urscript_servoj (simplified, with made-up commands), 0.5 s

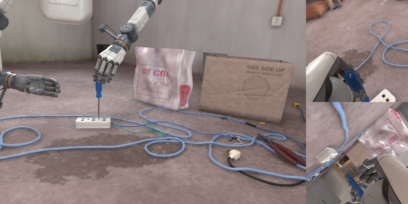R joints 26 20 -79 31 -4 66 -73, 391 -26 122, 74 67 3, -64 72 -28, 50, tips 15 14 124, 21 79 125, 4 79 125, -12 80 122, -27 82 109. L joints 68 55 -117 91 -16 -2 119, 435 157 191, -5 -36 -93, -93 35 -8, 11, tips 15 -33 123, 20 -59 126, 2 -60 124, -13 -52 122, -28 -55 109. Torso joints 15. Camera 1246 157 329, -93 25 -26, 24 97 7
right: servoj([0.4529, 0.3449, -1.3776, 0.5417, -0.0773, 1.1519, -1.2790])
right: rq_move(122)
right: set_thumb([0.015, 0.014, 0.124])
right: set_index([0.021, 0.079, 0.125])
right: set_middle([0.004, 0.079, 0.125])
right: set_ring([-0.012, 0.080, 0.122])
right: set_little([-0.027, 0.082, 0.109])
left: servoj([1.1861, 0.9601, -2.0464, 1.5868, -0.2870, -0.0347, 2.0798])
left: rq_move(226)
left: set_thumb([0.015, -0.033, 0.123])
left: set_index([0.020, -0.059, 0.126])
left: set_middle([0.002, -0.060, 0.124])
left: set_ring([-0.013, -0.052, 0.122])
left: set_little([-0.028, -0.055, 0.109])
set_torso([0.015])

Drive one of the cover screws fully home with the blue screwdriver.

right: servoj([0.4529, 0.3462, -1.3777, 0.5445, -0.0773, 1.1505, -1.2784])
right: rq_move(123)
right: set_thumb([0.015, 0.014, 0.125])
right: set_middle([0.004, 0.080, 0.125])
left: servoj([1.1429, 0.6312, -1.8989, 0.8576, -0.4742, 1.0142, 1.6633])
left: rq_move(254)
left: set_thumb([0.015, -0.062, 0.111])
left: set_index([0.020, -0.042, 0.119])
left: set_middle([0.005, -0.045, 0.116])
left: set_little([-0.028, -0.056, 0.109])
